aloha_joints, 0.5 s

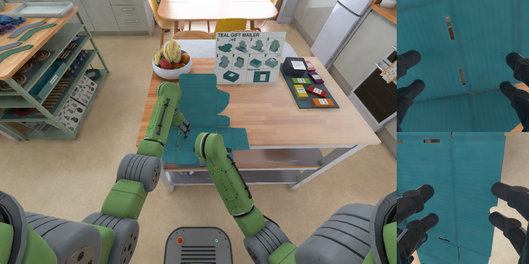R joints -31 -28 55 89 129 117 -11, 456 -34 67, 40 0 -91, -91 0 -40, 60, tips 18 -38 146, 18 38 147, -18 38 146, -18 -37 146. L joints -10 11 56 34 45 -127 -49, 580 112 52, -1 0 -100, 24 97 0, 89, tips 19 53 147, 18 -53 147, -18 -53 147, -18 52 147. Torso joints 793. Base. Head 0 55. Camera 105 0 729, 57 0 -82, 0 -100 0
[-0.172, 0.195, 0.970, 0.600, 0.785, -2.217, -0.849, 0.71, 0.019, 0.053, 0.147, 0.018, -0.053, 0.147, -0.018, -0.053, 0.147, -0.018, 0.052, 0.147, -0.541, -0.493, 0.956, 1.560, 2.247, 2.037, -0.200, 0.47, 0.018, -0.038, 0.146, 0.018, 0.038, 0.147, -0.018, 0.038, 0.146, -0.018, -0.037, 0.146, 0.793, 0.000, 0.000, 0.000, -0.001, 0.959]

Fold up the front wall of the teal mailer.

[-0.202, 0.311, 0.810, 0.526, 0.674, -2.019, -0.694, 0.79, 0.019, 0.058, 0.147, 0.018, -0.058, 0.147, -0.018, -0.058, 0.147, -0.018, 0.057, 0.147, -0.522, -0.425, 0.780, 1.505, 2.372, 1.806, -0.066, 0.48, 0.018, -0.038, 0.147, 0.018, 0.039, 0.147, -0.018, 0.038, 0.146, -0.018, -0.038, 0.146, 0.793, 0.000, 0.000, 0.000, 0.002, 0.958]
